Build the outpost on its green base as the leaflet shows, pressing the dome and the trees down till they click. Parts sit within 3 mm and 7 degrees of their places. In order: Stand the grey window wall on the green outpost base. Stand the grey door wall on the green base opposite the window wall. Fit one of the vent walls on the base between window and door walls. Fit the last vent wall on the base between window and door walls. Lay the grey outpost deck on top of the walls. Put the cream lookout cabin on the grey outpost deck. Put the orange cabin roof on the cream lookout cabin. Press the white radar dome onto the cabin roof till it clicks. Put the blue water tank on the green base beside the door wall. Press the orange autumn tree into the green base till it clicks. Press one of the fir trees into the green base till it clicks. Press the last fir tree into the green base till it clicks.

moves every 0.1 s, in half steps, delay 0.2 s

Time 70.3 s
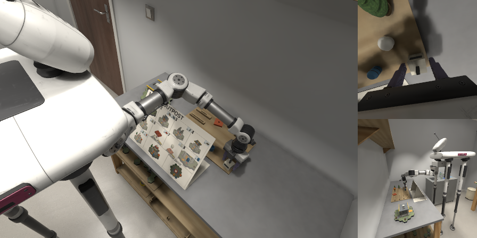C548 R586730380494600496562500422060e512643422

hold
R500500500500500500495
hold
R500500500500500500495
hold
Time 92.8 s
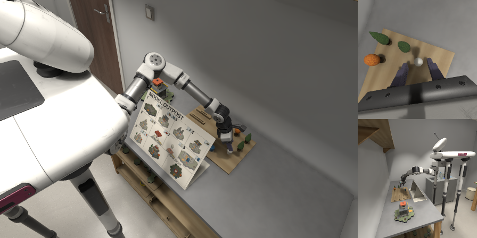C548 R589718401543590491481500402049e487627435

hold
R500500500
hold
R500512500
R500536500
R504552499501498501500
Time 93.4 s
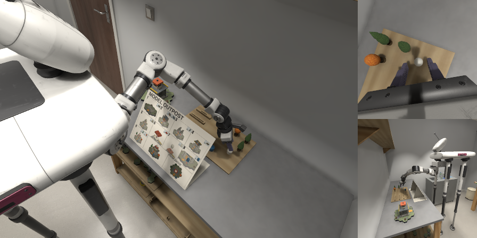C548 R589720401543590491481500402049e487626434

R507550499
R508540497501500499500
R508530500
R506520500500500500495
R504510499
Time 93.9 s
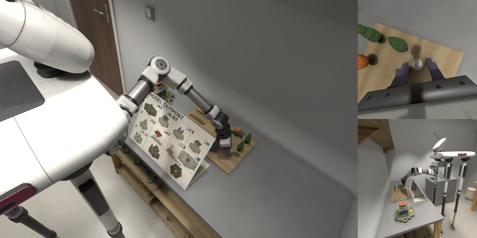C548 R591730400543590492481500402049e492633434

R501504499500500500495
hold
hold
R500500500500500500495
hold
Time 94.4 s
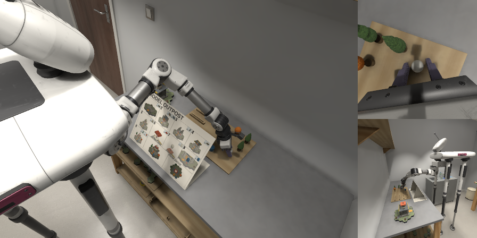C548 R591732400543590492481500402044e493634434

R500500500500500500495
hold
R500500500500500500495
hold
R500500500500500500495
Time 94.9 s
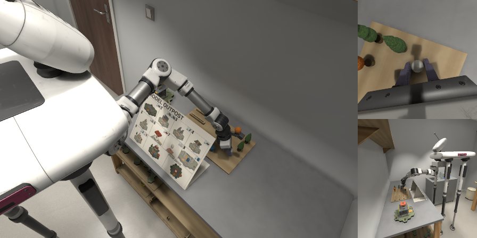C548 R591732400543590492481500402029e493634434

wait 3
R500500500500500500495
R500498500
R497476503500498500504
R490450510500496500500
R469440531500490500500
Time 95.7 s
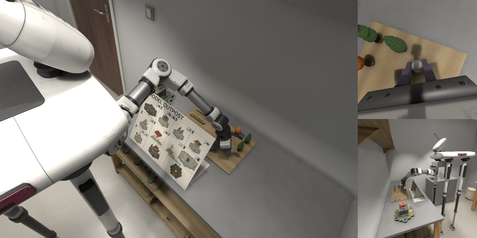C548 R591730400543590492481500402028e492633434

R445446555500484500500
R431454572500480500500e404478528
R424460576500478500500e401488526
R422464578499476501500e400494521
R424464576499476501500e400496516
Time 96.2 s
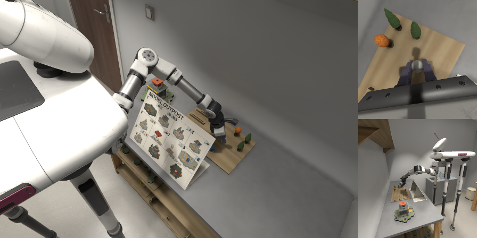C548 R575716416544590500498501400028e473625438

R424464576500476500500e401494509
R424466579500476500500e398506506
R424466579500476500500e401508500
R422468578500476500500e411494490
R421470579500474500500
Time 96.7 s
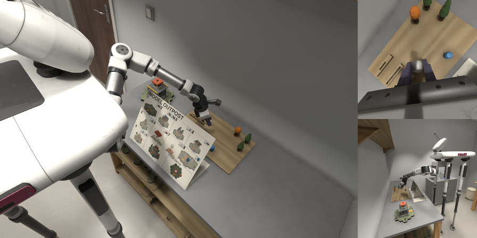C548 R557707435543590508518500402028e447625440

R421472579500474500500e421494483
R421472579500476500500e419512485
R421472579500476500500e425510482
R421474579500476500500
R421474579501476501500
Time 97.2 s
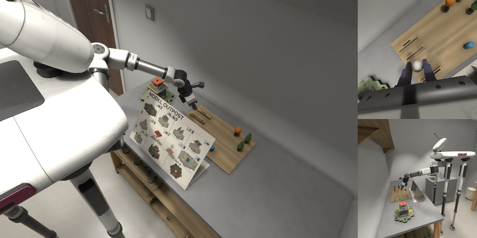C548 R537699455541590517539500408028e425624435

R421474579500474500500
R421474579500474500500
R419476581500476500500
R419478581500476500500
R419480581500474500500
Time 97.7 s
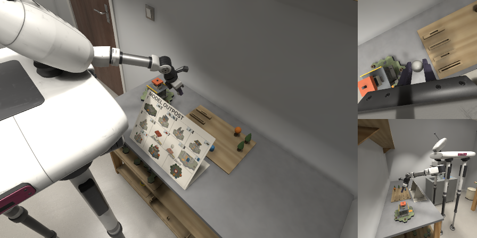C548 R514692478535590527560500420028e411622429

R419482581501474501500
R417482581501476501500
R418484579500476500500
R425494572500476500500
R436508561500480500500
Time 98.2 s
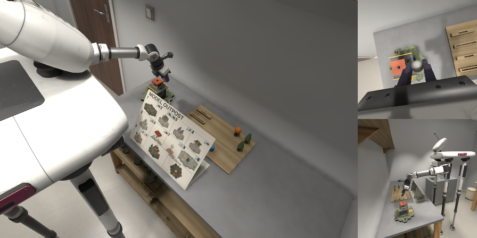C548 R494688497529590533575500434028e404622424

R460522540500488500500
R484532516
R499526501
R501514499501500501500
hold
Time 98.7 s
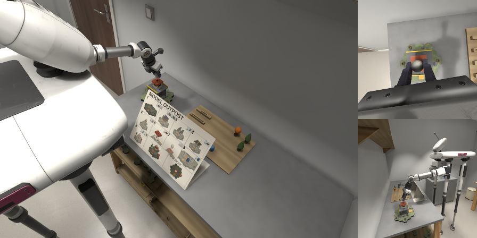C548 R485693505526590536581500442028e403625425

hold
R500500500
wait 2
R503510503
R504520504
R503528503
R501526501
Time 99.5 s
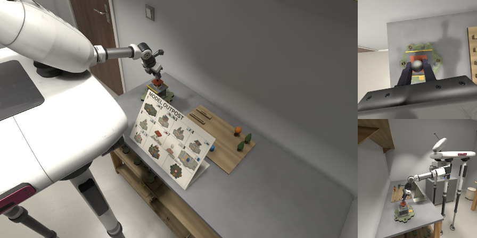C548 R486695505525590536581500442028e404626425

R500518500
R500510500
R500512500
R500518500
R500526500
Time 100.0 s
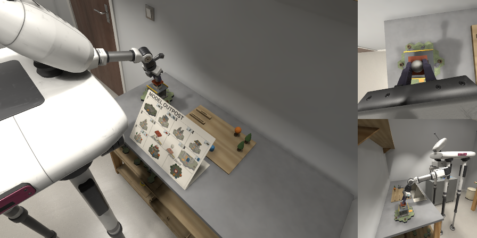C548 R486699506526590536581500442028e404628426

R499534501499500501500
R499536501
R499534499
R500522500
R500510500
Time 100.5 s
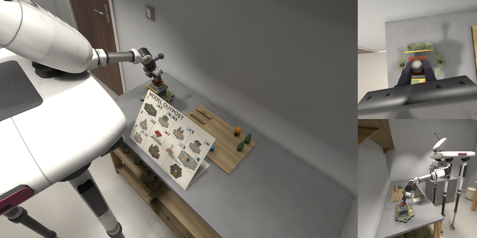C548 R486700506526589538581501441028e404629426

R500500500
R500494500
R500492500
hold
hold
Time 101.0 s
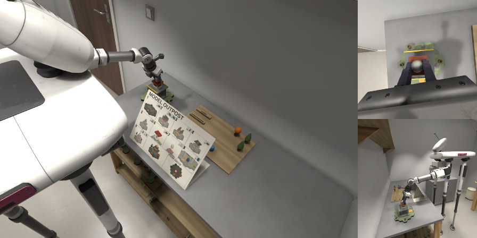C548 R486699506525590536581501442028e404628426

hold
hold
R499504499
R499506499500500500515
hold
hold
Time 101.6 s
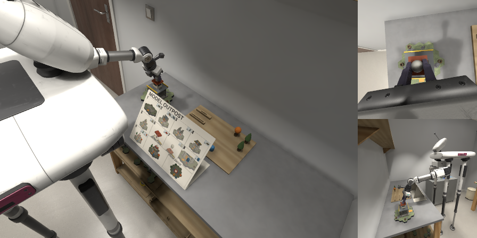C548 R486699506525590536581501442028e404628426

hold
R499496499
R497474494
R494446489500500500497
R500424475499500501500
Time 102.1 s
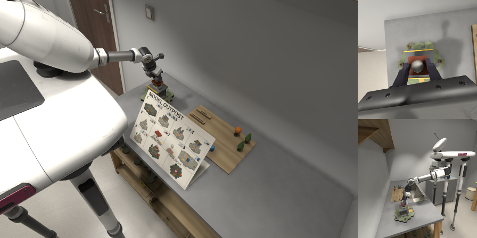C548 R486698505525590536581501442043e403627425

R511424458497502503500e492472483
R537454438494504503500e501488496
R559494424492506506500e514496508
R573514415490506507500e528492517
R576518412490508507500e531512525
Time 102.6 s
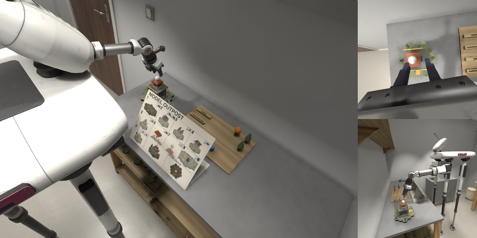C548 R492685493524592532580501440040e403621423

R573520412492508506500e533516527
R572522414492508506500e541506527
R572522414492506506500e551494525
R573524412490506507500
R572526414492506508500
